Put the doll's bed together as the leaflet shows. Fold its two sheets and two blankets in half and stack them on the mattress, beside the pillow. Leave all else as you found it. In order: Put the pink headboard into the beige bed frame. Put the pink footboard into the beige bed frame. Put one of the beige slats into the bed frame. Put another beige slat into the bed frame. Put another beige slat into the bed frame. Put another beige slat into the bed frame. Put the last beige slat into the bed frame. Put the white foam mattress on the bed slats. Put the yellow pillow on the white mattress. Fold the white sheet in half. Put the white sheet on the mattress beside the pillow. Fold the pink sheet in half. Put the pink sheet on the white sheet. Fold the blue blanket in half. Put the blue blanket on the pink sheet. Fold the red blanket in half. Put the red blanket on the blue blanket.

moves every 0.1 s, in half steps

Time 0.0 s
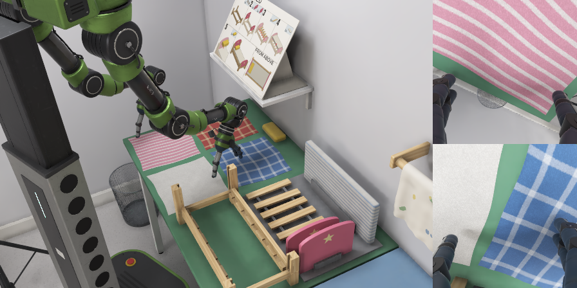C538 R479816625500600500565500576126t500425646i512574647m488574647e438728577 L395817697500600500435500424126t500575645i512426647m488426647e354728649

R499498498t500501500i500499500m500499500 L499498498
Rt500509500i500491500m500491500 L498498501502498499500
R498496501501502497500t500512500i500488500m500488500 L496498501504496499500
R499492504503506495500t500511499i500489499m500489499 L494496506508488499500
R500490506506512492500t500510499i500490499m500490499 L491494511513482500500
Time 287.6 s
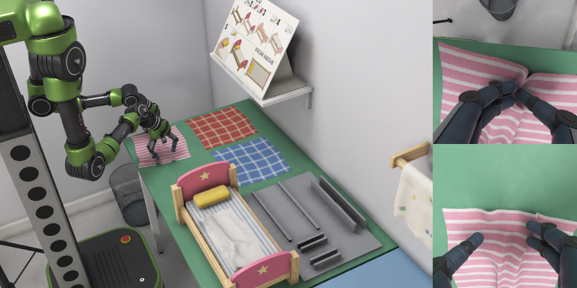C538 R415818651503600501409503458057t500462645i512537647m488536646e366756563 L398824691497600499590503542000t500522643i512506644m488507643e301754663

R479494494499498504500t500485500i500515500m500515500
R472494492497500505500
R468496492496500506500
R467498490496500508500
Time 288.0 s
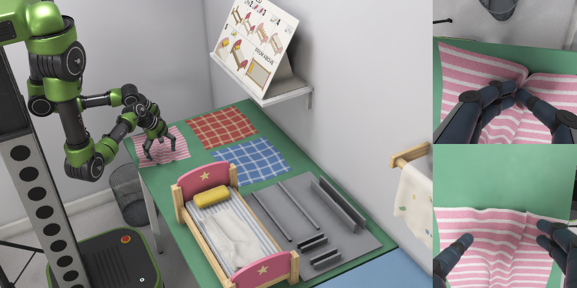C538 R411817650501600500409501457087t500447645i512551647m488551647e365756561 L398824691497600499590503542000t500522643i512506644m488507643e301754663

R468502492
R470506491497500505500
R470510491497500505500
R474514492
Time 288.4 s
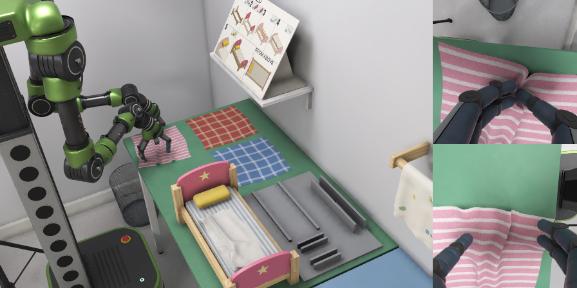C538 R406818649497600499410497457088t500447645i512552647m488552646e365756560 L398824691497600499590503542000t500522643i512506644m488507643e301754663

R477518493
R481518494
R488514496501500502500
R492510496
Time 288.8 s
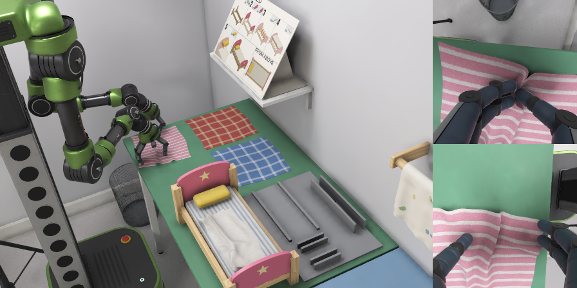C538 R402821648496600498410496457088t500447645i512552647m488552646e365756559 L398824691497600499590503542000t500522643i512506644m488507643e301754663

hold
R497502499
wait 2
R498500501
R497504499
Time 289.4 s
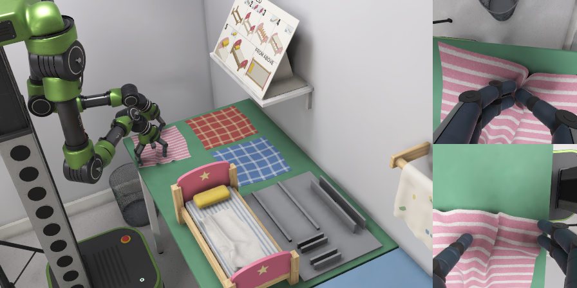C538 R402822648496600499410495457088t500447645i512552647m488552646e365756559 L398824691497600499590503542000t500522643i512506644m488507643e301754663

R497506499
R499508498
R499506498
R500506500
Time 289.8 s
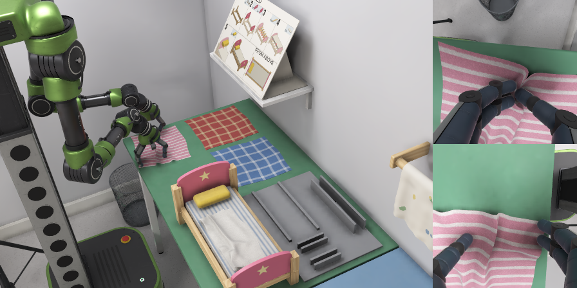C538 R402823648496600499410496457087t500447645i512552647m488552646e365756559 L397824691497600499590503542000t500522643i512506644m488507643e301754663

R500506500
R502506499
R505504503
R509504503
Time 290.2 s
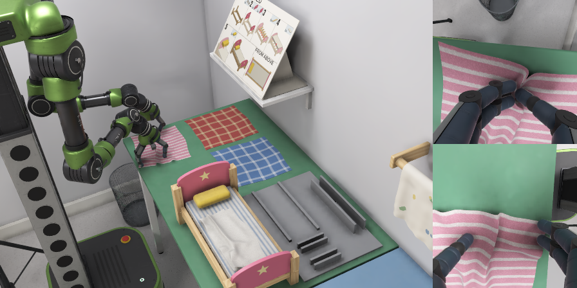C538 R402823648497600499410496457087t500448645i512552647m488552646e365756559 L397824691497600499590503542000t500522643i512506644m488507643e301754663

R513502506
R515502508t500497500
R517504507t500496500
R517504507t500495500
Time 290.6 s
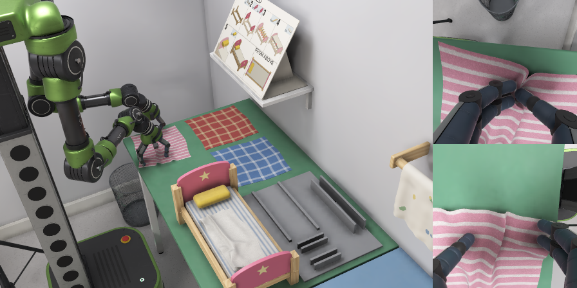C538 R404823649496600499410496457085t500450645i512552647m488552646e366756560 L397824691497600499590503542000t500522643i512506644m488507643e301754663

R517504507
R515504506t500494500
R515504506t500494500
Rt500493500
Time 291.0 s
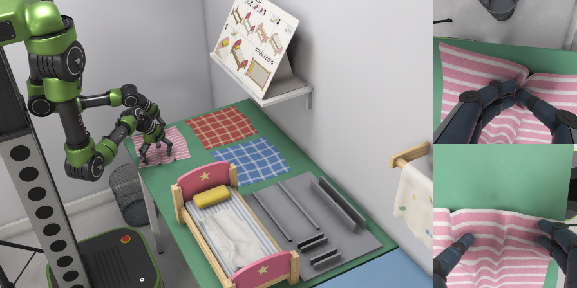C538 R407823650496600499410496457086t500449646i512552647m488552646e366756562 L397824691497600499590503542000t500522643i512506644m488507643e301754663

R507504502
hold
hold
hold
Rt500501500i500496500m500495500
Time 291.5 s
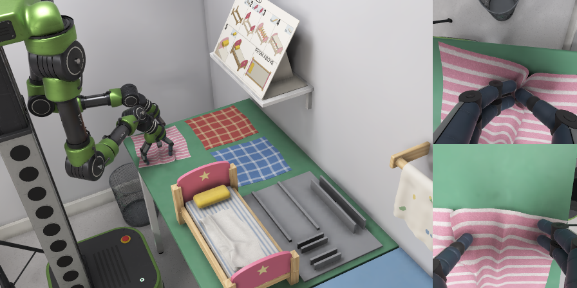C538 R408823651496600499410496457088t500447646i512552647m488551646e366756563 L397824691497600499590503542000t500522643i512506644m488507643e301754663

Rt500503500i500495500
Rt500504500i500495500m500495500
Rt500504500i500495500m500495500
Rt500505500i500495500m500495500
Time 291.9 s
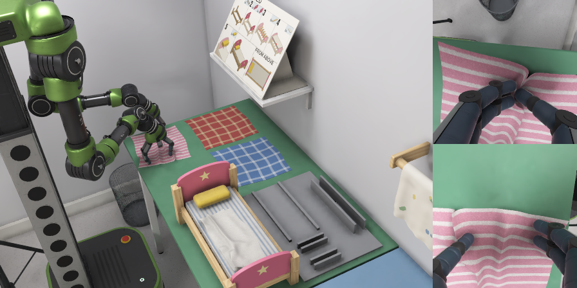C538 R408823651497600499410497457079t500449646i512546647m488545646e366756563 L398824691497600499590503542000t500522643i512506644m488507643e301754663

Ri500495500m500495500
Rt500505500i500495500m500495500
Rt500505500i500495500m500495500
Rt500505500i500495500m500495500
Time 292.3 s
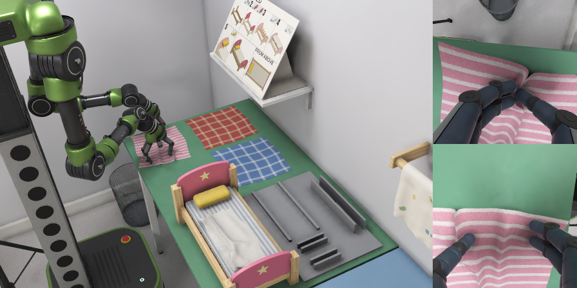C538 R408823651496600499410496457072t500451645i512540647m488539646e366756563 L398824691497600499590503542000t500522643i512506644m488507643e301754663

Rt500506500i500495500m500495500
Rt500501500i500495500m500495500
Ri500495500m500495500
Ri500495500m500495500
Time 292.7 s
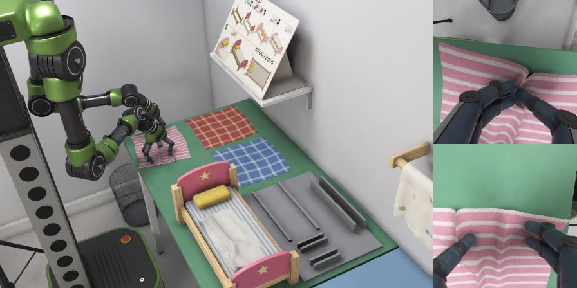C538 R408823651496600499410496457066t500451645i512534647m488534646e366756563 L397824691497600499590503542000t500522643i512506644m488507643e301754663

Ri500495500m500495500
Ri500495500m500495500
Ri500495500m500495500
Ri500495500m500495500
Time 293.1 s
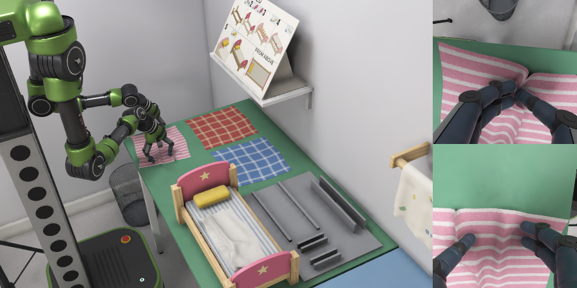C538 R408823651496600499410496457060t500451645i512528647m488528647e366756563 L397824691497600499590503542000t500522643i512506644m488507643e301754663

Ri500495500m500495500
Ri500495500m500495500
Ri500495500m500495500
Ri500495500m500495500
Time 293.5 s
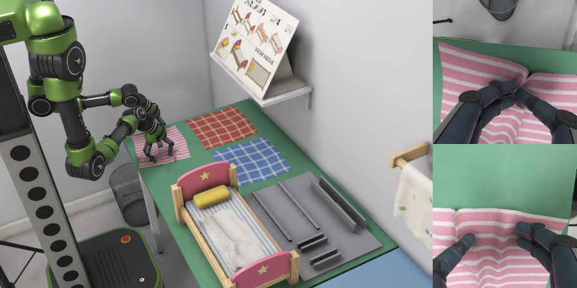C538 R408823651496600499410496457054t500451645i512522647m488522646e366756563 L397824691497600499590503542000t500522643i512506644m488507643e301754663

Ri500495500m500495500
Ri500495500m500495500
Ri500495500m500495500
Ri500495500m500495500
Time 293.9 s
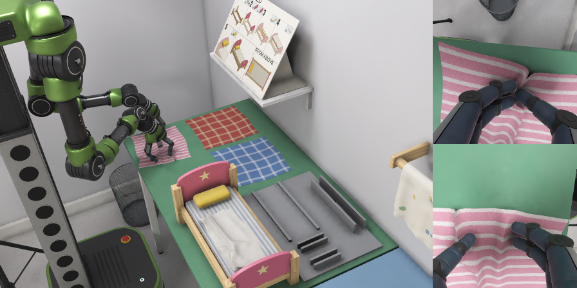C538 R408823651496600499410496457048t500451645i512517647m488516647e366756563 L397824691497600499590503542000t500522643i512506644m488507643e301754663

Ri500495500m500495500
Ri500495500m500495500
Ri500495500m500495500
Ri500495500m500495500
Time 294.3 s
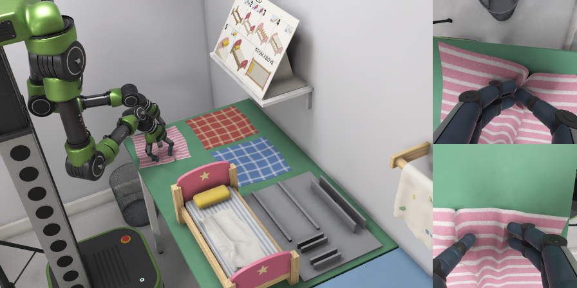C538 R408823651496600499410496457043t500451645i512511647m488511647e366756563 L397824691497600499590503542000t500522643i512506644m488507643e301754663

Ri500495500m500495500
Ri500494500m500495500
Ri500494500m500495500
Ri500498499m500495500
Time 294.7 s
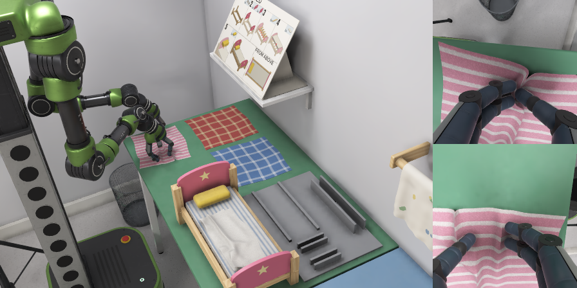C538 R408823651496600499410496457038t500451645i512508648m488505647e366756563 L397824691497600499590503542000t500522643i512506644m488507643e301754663

Ri500499499m500495500
Rt500510500i500491496m500494497
Rt500520499i500485494m500489494
Rt500528496i500481491m500485491
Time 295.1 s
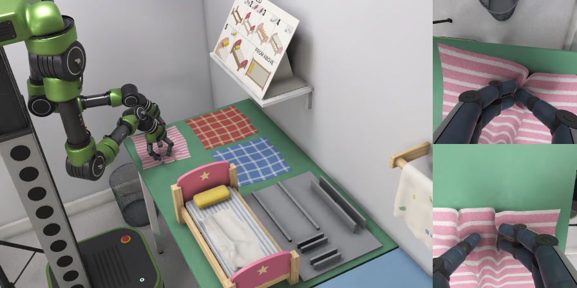C538 R408823651496600499410496457016t500463645i512498643m488496643e366756563 L398824691497600499590503542000t500522643i512506644m488507643e301754663

Rt500524495i500484493m500486493
Rt500518495i500489496
Rt500511497m500496499
hold
Rt500509498
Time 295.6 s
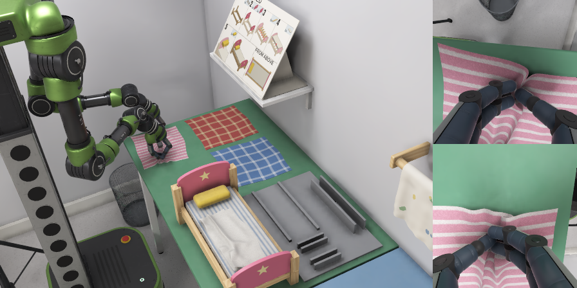C538 R408824651496600499410495457000t500481642i512487640m488488640e366756563 L398824691497600499590503542000t500522643i512506644m488507643e301754663

Rt500509497m500496498
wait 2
R499496498 L499496498
R499492498 L499492498
R499486498498500501500 L499486498
R499480498 L497480499500502500500
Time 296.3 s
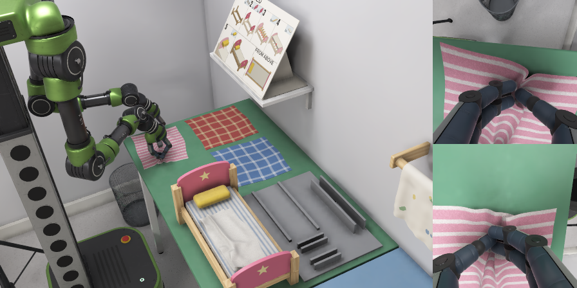C538 R408823651495600498410495457000t500481642i512487640m488487640e366756563 L398823691497600499590503542000t500522643i512506644m488507643e300754663

R500474500 L497474499
R502470499 L497470499
R504472499t500498504i500513507m500513507 L499472498
R504480499i500515507m500515507 L499480498
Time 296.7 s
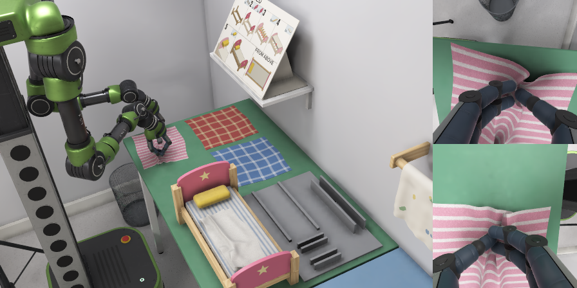C538 R408818651495600498410495457000t500481643i512490641m488489641e366756563 L397818690497600499591503542000t500522643i512506644m488507643e300754663

R501490497t500499503i500514506m500515506
Rt500503501i500508502m500508502
Rt500505500
Rt500505500i500511500m500511500
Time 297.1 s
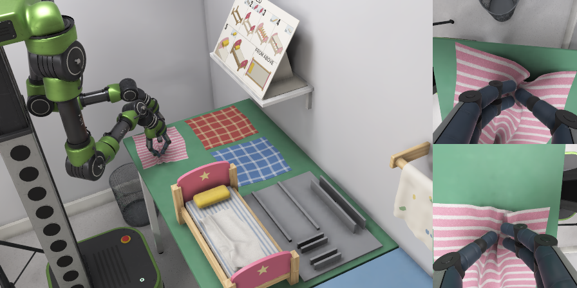C538 R409817650495600498410495457004t500482646i512503647m488503647e366756563 L397817690497600499591503542000t500522643i512506644m488507643e300754663

R503498501t500495500i500517500m500517500
R508498504501500497500t500485500i500519500m500518500
R517496507t500480500i500521500m500521500
R527496510503500495500i500519500m500519500
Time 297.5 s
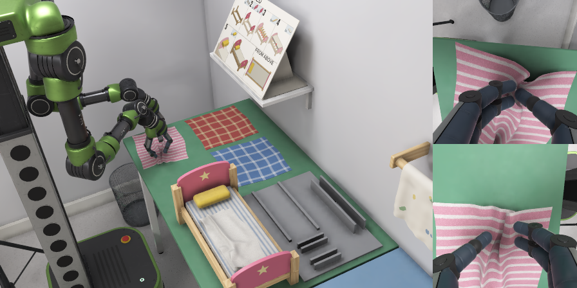C538 R410817651496600498410496457035t500470646i512523647m488523647e366756564 L398817690497600499591503542000t500522643i512506644m488507643e300754663

R539494515504500492500
R544494519503500491500
R549496520505500490500
R549496520505502490500
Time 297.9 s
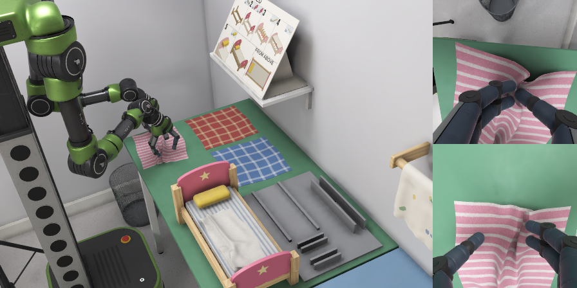C538 R417816654500600500409500457055t500463646i512536647m488536647e367757567 L398817690497600499591503542000t500522643i512506644m488507643e300754663

R549498520505500490500
R551500519505500490500
R551502519505500490500
R551504519505500490500
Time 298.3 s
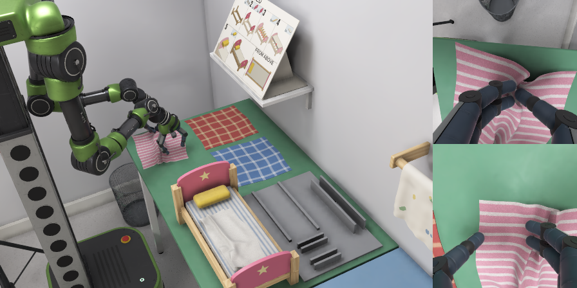C538 R426816657506600503410506458056t500463646i512536647m488536647e369756571 L398817690497600499591503542000t500522643i512506644m488507643e300754663

R549506520503500491500
R546508519504500492500
R544510519504500492500
R542514518
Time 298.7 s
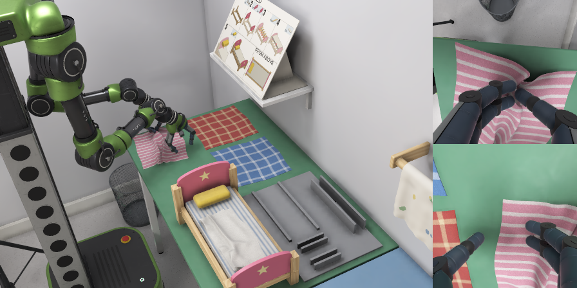C538 R434818661510599505410511458056t500463646i512536647m488536647e372756575 L398817690497600499591503542000t500522643i512506644m488507643e300754663

R539516517503500495500
R533516512
R524514509
R515510506
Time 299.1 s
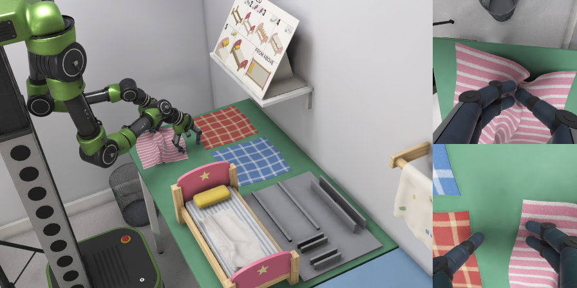C538 R440821663512599505410513458056t500463646i512536647m488536647e374756579 L398817690497600499591503542000t500522643i512506644m488507643e300754663

hold
R503502501
hold
R500498500
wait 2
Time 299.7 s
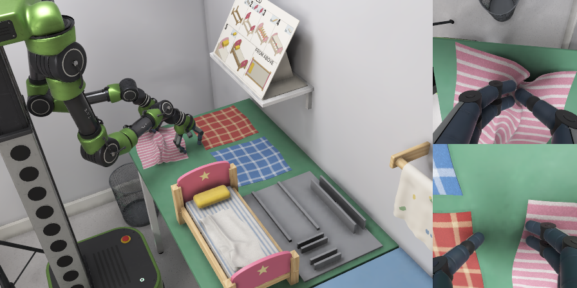C538 R441821664512599506410513458056t500463646i512536647m488536647e375755580 L397817690497600499591503542000t500522643i512506644m488507643e300754663

R499500498
R499502498
R499506498
R500506500
R500506500
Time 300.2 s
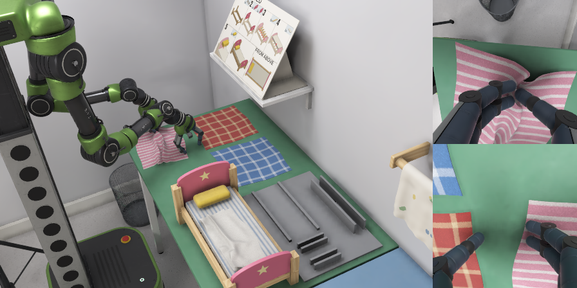C538 R442822664512599506410513458056t500463646i512536647m488536647e375755580 L397817690497600499591503542000t500522643i512506644m488507643e300754663

hold
Ri500499500
R502504499m500499500
R507502502
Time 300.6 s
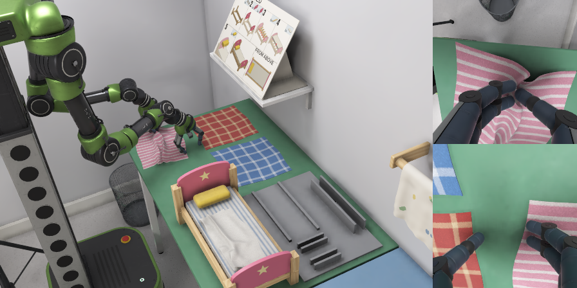C538 R442822664512599505410513458057t500463646i512537646m488537646e375755581 L397817690497600499591503542000t500522643i512506644m488507643e300754663

R512502504
R517502507
R520500508i500497501
R522500510501500497500m500498501
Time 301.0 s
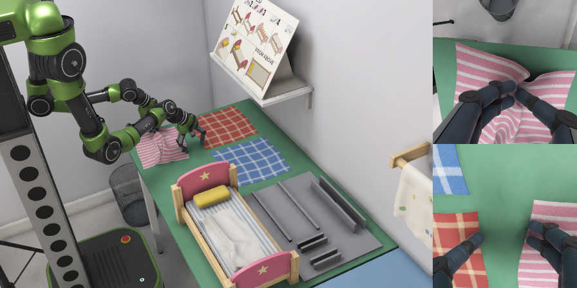C538 R445822665512599505410513458058t500463646i512539647m488536646e377755582 L397817690497600499591503542000t500522643i512506644m488507643e300754663

R525500511i500495500m500498500
R527500510i500494500m500499500
R527500512i500492500m500500499
R525498513i500493500m500501500
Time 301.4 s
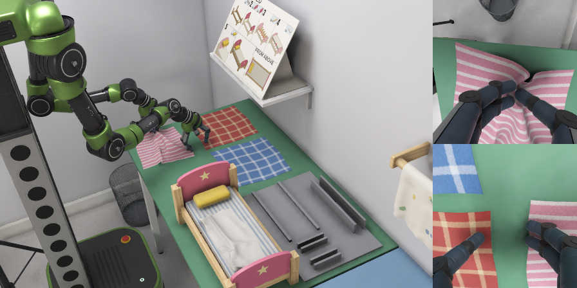C538 R449822667512599505410513458055t500463646i512536647m488535646e379754585 L398817690497600499591503542000t500522643i512506644m488507643e300754663

R522498510
R517498507i500500499
R513498506i500503500
R508500504
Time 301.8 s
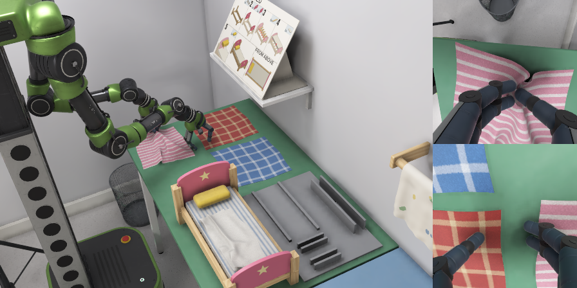C538 R452822669513599506410514458055t500463646i512534647m488536647e381753588 L398817690497600499591503542000t500522643i512506644m488507643e300754663

R504500501
Ri500501500
hold
hold
R495496497 L499500498
